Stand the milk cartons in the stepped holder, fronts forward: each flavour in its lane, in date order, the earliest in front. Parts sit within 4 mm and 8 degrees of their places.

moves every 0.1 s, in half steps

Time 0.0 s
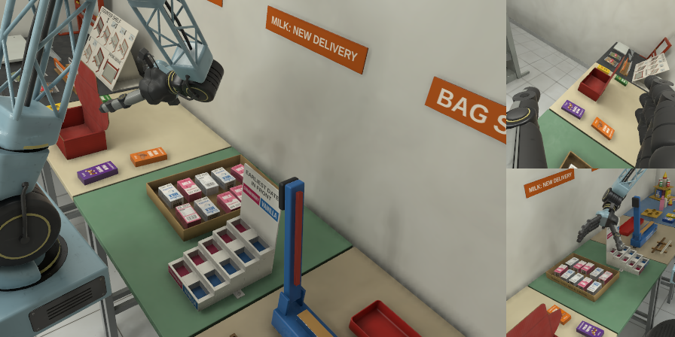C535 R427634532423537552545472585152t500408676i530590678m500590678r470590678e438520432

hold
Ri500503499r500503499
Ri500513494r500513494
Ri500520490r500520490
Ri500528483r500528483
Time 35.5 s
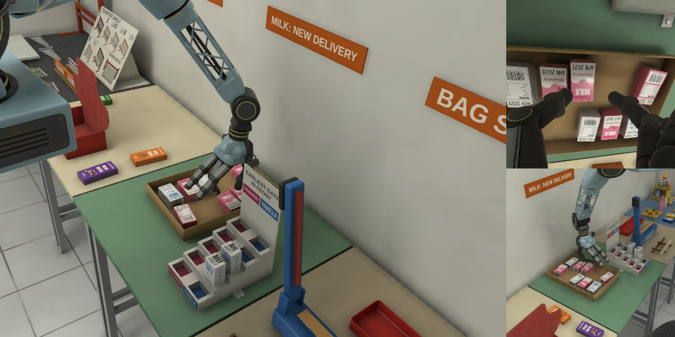C535 R498708525488599492419486443055t500460676i530625657m500538678r470624657e435549517

hold
R498500500
R494508504
R490516510
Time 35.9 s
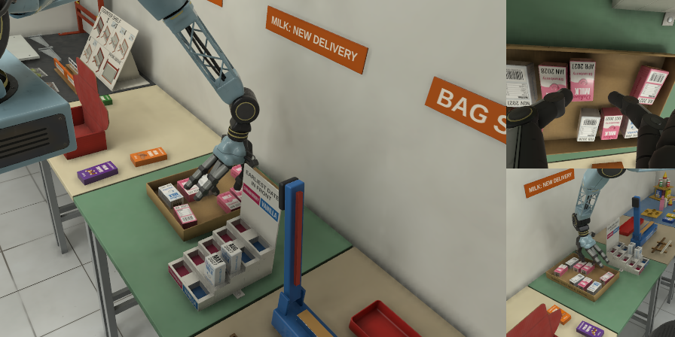C535 R497709526488599492419486443055t500460676i530625657m500538678r470624657e435549517

R492522508
R498522504
R500522500
R500520498
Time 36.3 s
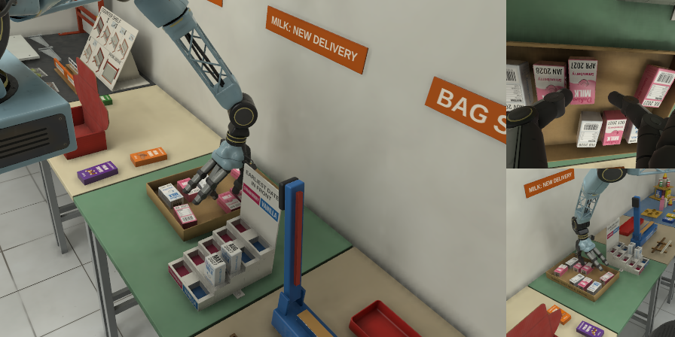C535 R496714526488599492419486443055t500460676i530625657m500538678r470624657e435553517

R500514498
R496508498
R484508488
R470506478
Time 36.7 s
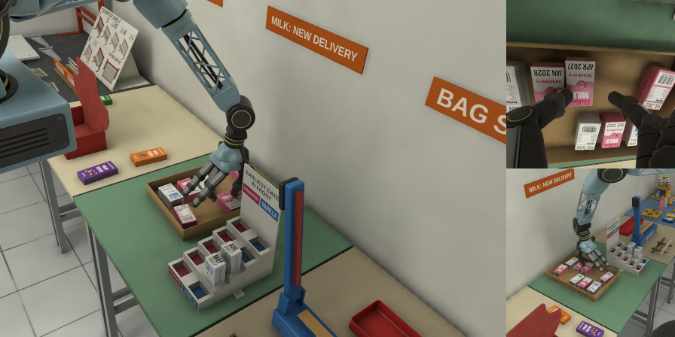C535 R495715525489599493419487443055t500460675i530625657m500538678r470624657e435554517

R462506474
R464502476
R474502480
R484500488
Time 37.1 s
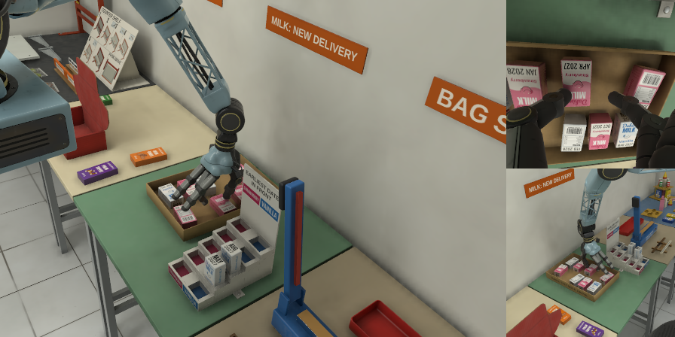C535 R489715521489599493419487443057t500458676i530625657m500538678r470624657e433550517

R492488494
R498474500500500500500t500502500
R504472520504500494500t500502500
R506484534506500490500
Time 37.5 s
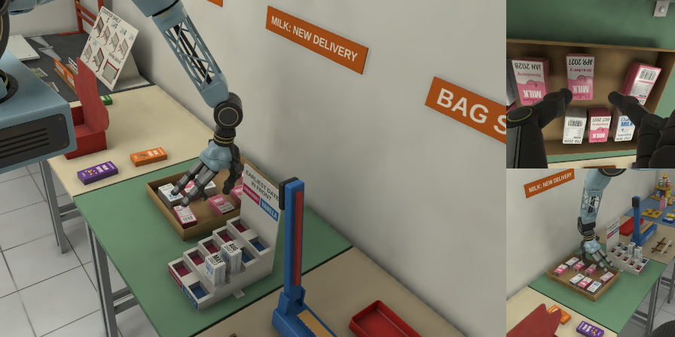C535 R489711523492600495419490443056t500459676i530625657m500538678r470624657e431546518

R502494528504500492500
R502498512
hold
hold
